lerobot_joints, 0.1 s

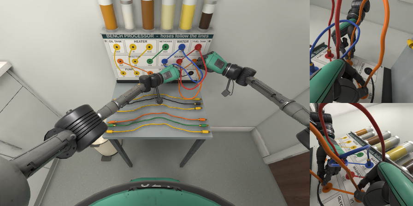R joints 49 42 -54 56 -14 47 42, 646 -211 171, 71 46 -53, 7 71 70, 0, tips 16 38 125, 17 54 126, 6 44 63, -10 41 57, -21 41 52. L joints 50 -2 -52 36 -40 25 37, 646 -123 91, 68 -40 -61, -4 82 -57, 0, tips 16 -39 125, 17 -56 126, 7 -44 64, -10 -41 57, -21 -41 51. Torso joints 312. Base. Head 0 50. Camera 92 0 580, 60 0 -80, 0 -100 0
{"right_j1.pos": 48.9, "right_j2.pos": 42.0, "right_j3.pos": -54.1, "right_j4.pos": 56.2, "right_j5.pos": -14.4, "right_j6.pos": 46.9, "right_j7.pos": 42.2, "right_grip.pos": 0, "right_thumb_x.pos": 16.4, "right_thumb_y.pos": 38.1, "right_thumb_z.pos": 124.8, "right_index_x.pos": 16.9, "right_index_y.pos": 54.4, "right_index_z.pos": 126.4, "right_middle_x.pos": 6.2, "right_middle_y.pos": 44.2, "right_middle_z.pos": 63.4, "right_ring_x.pos": -10.1, "right_ring_y.pos": 40.5, "right_ring_z.pos": 57.0, "right_little_x.pos": -21.4, "right_little_y.pos": 40.9, "right_little_z.pos": 51.6, "left_j1.pos": 50.4, "left_j2.pos": -2.1, "left_j3.pos": -51.5, "left_j4.pos": 35.7, "left_j5.pos": -40.3, "left_j6.pos": 25.1, "left_j7.pos": 37.4, "left_grip.pos": 0, "left_thumb_x.pos": 15.9, "left_thumb_y.pos": -39.3, "left_thumb_z.pos": 124.8, "left_index_x.pos": 16.8, "left_index_y.pos": -55.9, "left_index_z.pos": 125.9, "left_middle_x.pos": 6.6, "left_middle_y.pos": -44.3, "left_middle_z.pos": 63.7, "left_ring_x.pos": -9.6, "left_ring_y.pos": -41.0, "left_ring_z.pos": 57.0, "left_little_x.pos": -21.3, "left_little_y.pos": -41.1, "left_little_z.pos": 51.4, "t1.pos": 311.9, "forward.pos": 0.0, "left.pos": 0.0, "turn_left.pos": 0.0, "pan.pos": 0.1, "tilt.pos": 50.0}

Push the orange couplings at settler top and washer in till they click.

{"right_j1.pos": 49.2, "right_j2.pos": 42.0, "right_j3.pos": -53.9, "right_j4.pos": 56.0, "right_j5.pos": -14.3, "right_j6.pos": 46.6, "right_j7.pos": 42.1, "right_grip.pos": 1, "right_thumb_x.pos": 19.5, "right_thumb_y.pos": 73.0, "right_thumb_z.pos": 106.9, "right_index_x.pos": 23.2, "right_index_y.pos": 18.5, "right_index_z.pos": 105.4, "right_middle_x.pos": 6.2, "right_middle_y.pos": 44.3, "right_middle_z.pos": 63.3, "right_ring_x.pos": -10.0, "right_ring_y.pos": 42.4, "right_ring_z.pos": 56.0, "right_little_x.pos": -21.3, "right_little_y.pos": 41.8, "right_little_z.pos": 50.6, "left_j1.pos": 54.6, "left_j2.pos": -7.4, "left_j3.pos": -47.3, "left_j4.pos": 22.7, "left_j5.pos": -38.5, "left_j6.pos": 30.0, "left_j7.pos": 31.8, "left_grip.pos": 0, "left_thumb_x.pos": 19.2, "left_thumb_y.pos": -74.6, "left_thumb_z.pos": 106.8, "left_index_x.pos": 22.9, "left_index_y.pos": -22.5, "left_index_z.pos": 107.7, "left_middle_x.pos": 6.6, "left_middle_y.pos": -44.8, "left_middle_z.pos": 63.1, "left_ring_x.pos": -10.6, "left_ring_y.pos": -42.3, "left_ring_z.pos": 55.8, "left_little_x.pos": -20.8, "left_little_y.pos": -40.6, "left_little_z.pos": 51.6, "t1.pos": 311.9, "forward.pos": 0.3, "left.pos": 0.0, "turn_left.pos": 0.0, "pan.pos": 0.1, "tilt.pos": 50.0}
